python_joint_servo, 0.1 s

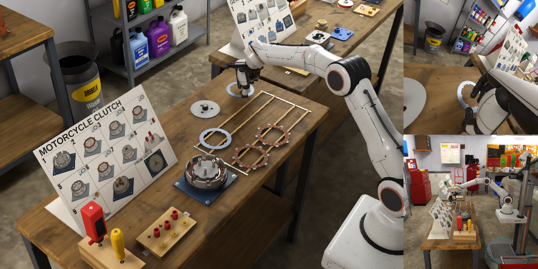R joints 20 45 68 -38 42 34, 799 -313 22, 0 0 -100, 68 -73 0, 15, tips 24 41 155, 25 92 157, 9 62 105, -14 57 93, -30 55 84. Torso joints 474. Base. Camera -9 1026 1108, 46 -61 -65, -80 -61 0
arm.servo_j([0.350, 0.783, 1.184, -0.665, 0.737, 0.586])
arm.gripper.move(0.015)
arm.move_thumb(0.024, 0.041, 0.155)
arm.move_index(0.025, 0.092, 0.157)
arm.move_middle(0.009, 0.062, 0.105)
arm.move_ring(-0.014, 0.057, 0.093)
arm.move_little(-0.030, 0.055, 0.084)
torso.move(0.474)
base.move(0.000, 0.000, 0.000)

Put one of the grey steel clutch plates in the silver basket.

arm.servo_j([0.351, 0.788, 1.194, -0.667, 0.719, 0.611])
arm.move_index(0.025, 0.093, 0.157)
arm.move_little(-0.030, 0.055, 0.083)
base.move(0.000, 0.000, 0.001)
